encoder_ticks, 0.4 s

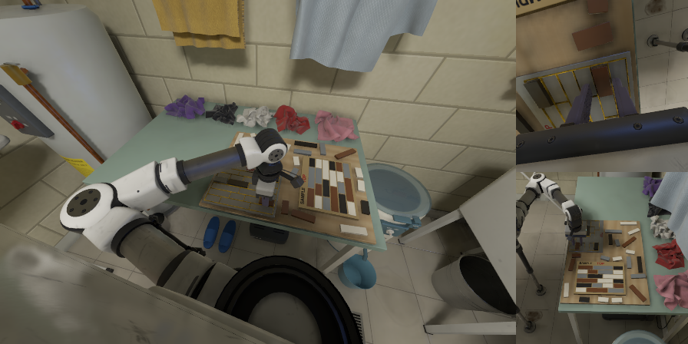R joints -85 90 83 137 84 95 33, 550 94 830, 0 0 -100, -100 -9 0, 32. Torso joints 532. Base. Camera 244 24 1321, 62 20 -76, 31 -95 0
1075,3077,2987,3611,3004,3127,2420,32,532,0,0,2048

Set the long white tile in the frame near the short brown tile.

1090,3086,2978,3516,3004,3134,2340,32,533,0,0,2048
